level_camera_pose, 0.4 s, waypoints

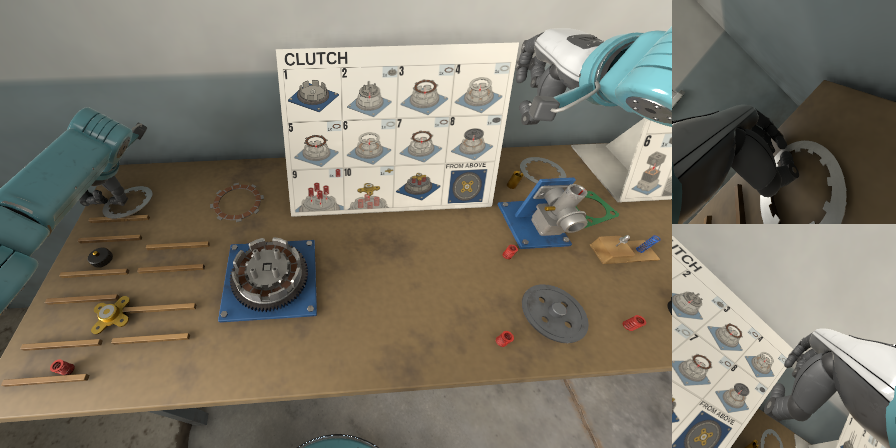R 272 249 431, 2 89 46, 0 -46 89, 18, tips 17 23 106, 17 70 108, 6 43 74. L -483 505 441, 0 100 1, 100 0 -5, 1, tips 18 -35 104, 19 -57 107, 6 -44 71. Base. Camera 1301, 0 79 61, 100 0 0
R568562358502589546500454589018t500500500i500500500m500500500 L379626360500600501600500495001t500500500i500500500m500500500 B500500500

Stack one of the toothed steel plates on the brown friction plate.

Rt500499500i499500500 L379626360500600500600500495000t500499501i501504499m500500498
